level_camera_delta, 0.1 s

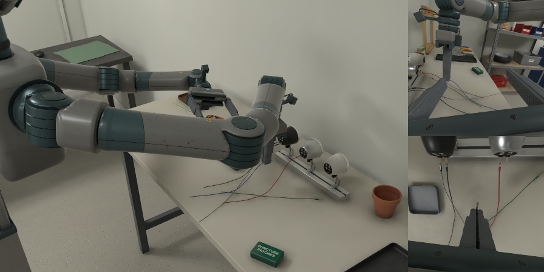R 143 809 1213, -5 100 8, 39 9 -91, 2. L 1 712 1327, 29 14 -94, -90 -30 -33, 128. Camera 912, -4 50 86, 100 7 0

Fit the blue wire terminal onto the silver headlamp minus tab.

R556477493500489501498 L500500500
